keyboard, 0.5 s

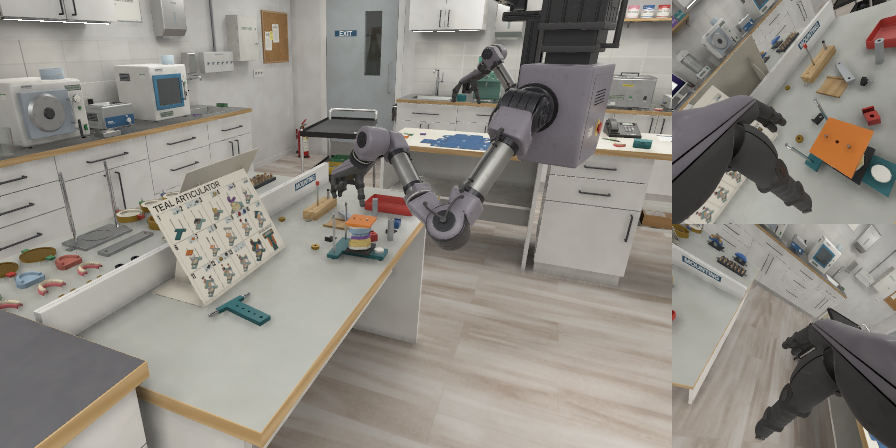R 580 231 2068, 0 100 0, -77 0 63, 96, tips 15 -12 123, 26 105 124, 5 106 125, -11 39 69, -27 38 62. L 41 436 1306, 0 100 0, 65 0 -76, 96, tips 15 10 124, 26 -103 125, 5 -104 125, -11 -40 66, -27 -37 59. Base. Camera 650, 0 37 93, 100 0 0

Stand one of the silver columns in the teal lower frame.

R> ring 0 1 -1 little 0 0 -1 B -6 5 4.5
